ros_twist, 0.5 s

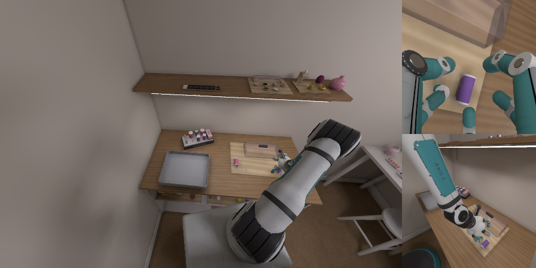R 439 -505 933, 53 -30 -79, -68 -71 -19, 64, tips 0 -40 147, 38 -12 147, 23 33 147, -24 33 146, -38 -12 147. Base. Camera 20 168 1823, 67 -13 -73, -19 -98 0

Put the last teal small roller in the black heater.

twist: {linear: {x: 0.025, y: 0.022, z: -0.032}, angular: {x: 0.00, y: 0.00, z: 0.00}}
gripper: {position: 0.064}
thumb: {thumb_x: 0.000, thumb_y: 0.000, thumb_z: 0.000}
index: {index_x: 0.000, index_y: 0.000, index_z: 0.000}
middle: {middle_x: 0.000, middle_y: 0.000, middle_z: 0.000}
ring: {ring_x: 0.000, ring_y: 0.000, ring_z: 0.000}
little: {little_x: 0.000, little_y: 0.000, little_z: 0.000}
cmd_vel: {linear: {x: 0.000, y: 0.000}, angular: {z: 0.000}}
